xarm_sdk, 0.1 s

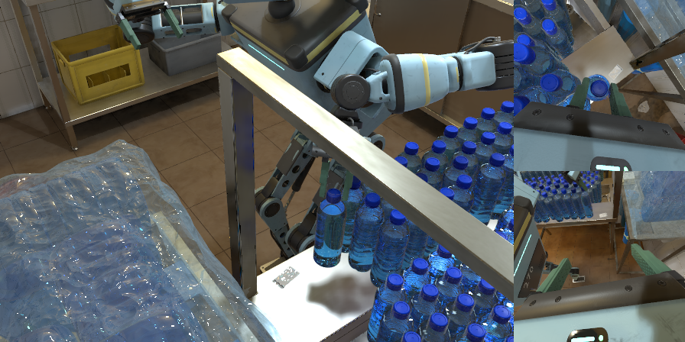R 438 -71 366, -5 81 -59, 99 13 9, 110. L 324 477 210, 38 33 -86, 66 -75 1, 36. Camera 887 1053 949, -41 -64 -65, -83 55 -1
right.set_servo_cartesian([437.6, -70.6, 366.2, 171.1, -53.7, 104.9])
right.set_gripper_position(850)
left.set_servo_cartesian([323.9, 477.4, 210.1, 179.7, -30.2, 41.8])
left.set_gripper_position(277)

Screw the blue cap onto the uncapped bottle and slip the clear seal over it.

left.set_servo_cartesian([324.0, 477.5, 203.0, 179.7, -30.2, 41.9])
left.set_gripper_position(259)
